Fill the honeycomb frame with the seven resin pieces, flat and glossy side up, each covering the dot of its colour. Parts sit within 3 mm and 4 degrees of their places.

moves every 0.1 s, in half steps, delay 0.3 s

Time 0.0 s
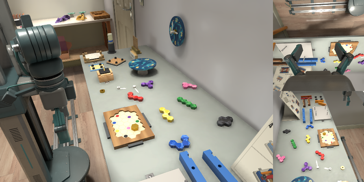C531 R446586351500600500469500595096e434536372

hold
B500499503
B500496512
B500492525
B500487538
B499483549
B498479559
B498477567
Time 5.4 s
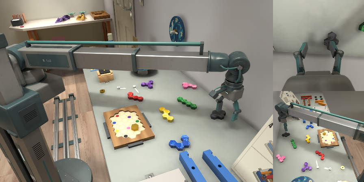C531 R587632417500600500457500590068e563575423

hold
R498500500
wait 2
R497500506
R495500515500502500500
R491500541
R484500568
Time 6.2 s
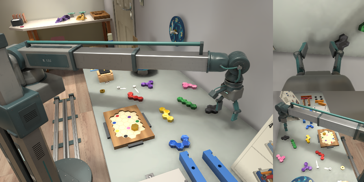C531 R587632417500600500457500590068e563575423

R477500593498502500500
R471500606
R472506597500504500500
R478512577
R487514548
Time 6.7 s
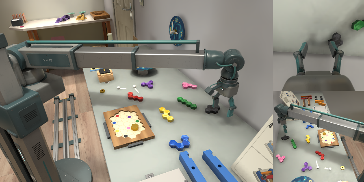C531 R584632427500600500458500591068e559575435

R493514527
R498508512
hold
hold
hold
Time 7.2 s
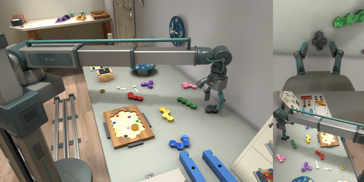C531 R581634439500600500459500591068e556577444

R500512500
R500524500500498500500
R500534500
R500536500
R500528500
R500520500
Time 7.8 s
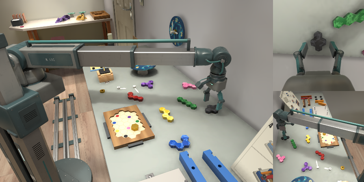C531 R581635440500600500459500591068e556579444

hold
hold
hold
R500500500500500500460
R500500500500500500460
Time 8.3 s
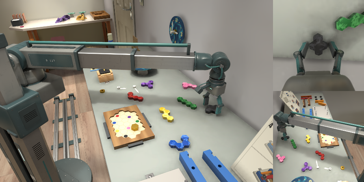C531 R581641440500600500458500591068e556583444

R500500500500500500460
hold
R500500500500500500460
R500500500500500500490
R500500500500500500490
R500500500500500500490
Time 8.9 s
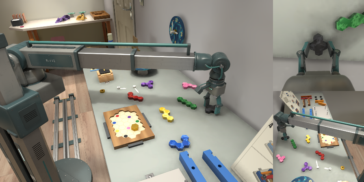C531 R581641440500600500458500591056e556583444

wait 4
R500494500
R500484500
R496466497
R491450496
R470448488500502500500
R445454478
R413468466500504500500
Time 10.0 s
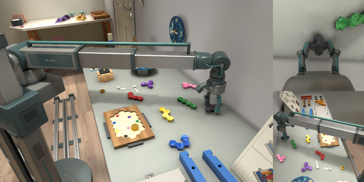C531 R581638440500600500458500591056e556580444

R388482457500504500500
R372494453500504500500
R365498449500504500500
R361500446500504500500
R361500446500504500500
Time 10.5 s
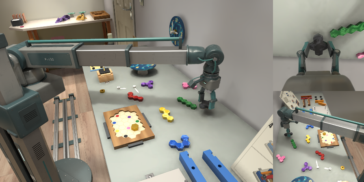C531 R569631435500600500460500592056e545574441

R361500446500506502500
R361500446
R361500446500506502500
R361500446
R359500446500504500500
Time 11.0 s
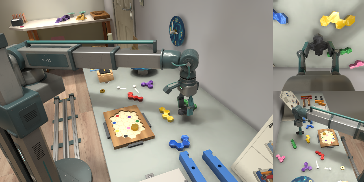C531 R540631424500600500463500593056e514574431

R359500446498504500500
R359500448498506500500
R361500448
R365500449500506502500
R375502451
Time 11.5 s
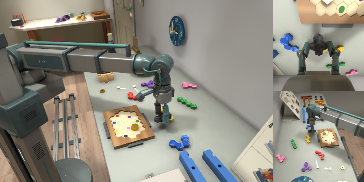C531 R516631415500600500466500594056e493575424

R395506461
R422512470500502500500
R451514481
R475514489
R489510496
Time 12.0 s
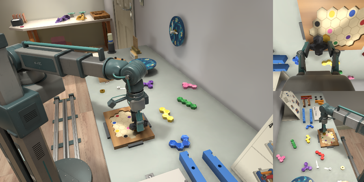C531 R489631405500600500469500595056e466575417

hold
hold
hold
hold
hold
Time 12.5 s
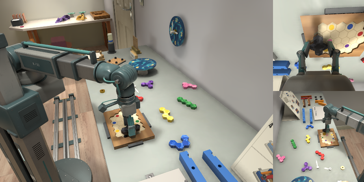C531 R484633403500600500469500595056e463577416

hold
R500502500
R502506500
R502510500
R502512500
R500512500
R500512500
R500512500
R500512500
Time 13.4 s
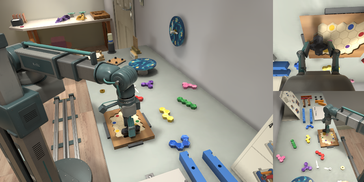C531 R485635403500600500469500595056e463578416

R500512500
R500514500
R500512500
hold
hold
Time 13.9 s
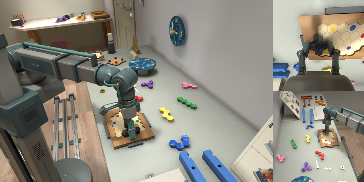C531 R485637403500600500469500595056e463580416

hold
R500500500500500500510
R500500500500500500507
hold
hold
hold
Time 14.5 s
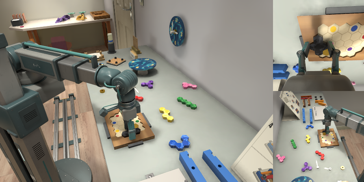C531 R485638403500600500469500595056e463581416

hold
R500494500
R500486500
R503474505
R508466512500502500506
R527470531500504500500
